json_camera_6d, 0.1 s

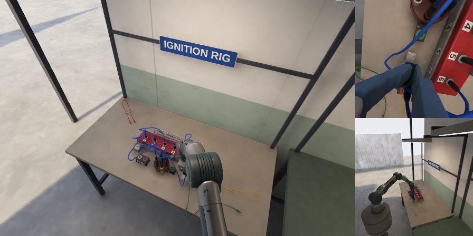R 52 312 1187, 5 65 76, 43 -70 57, 7. Base. Camera 1179, 2 -70 -71
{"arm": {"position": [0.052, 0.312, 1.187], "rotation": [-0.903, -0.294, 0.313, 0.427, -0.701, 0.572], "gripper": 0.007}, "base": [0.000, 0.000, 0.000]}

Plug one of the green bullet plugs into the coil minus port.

{"arm": {"position": [0.052, 0.325, 1.197], "rotation": [-0.903, -0.328, 0.278, 0.430, -0.708, 0.560], "gripper": 0.000}, "base": [0.000, 0.000, 0.000]}
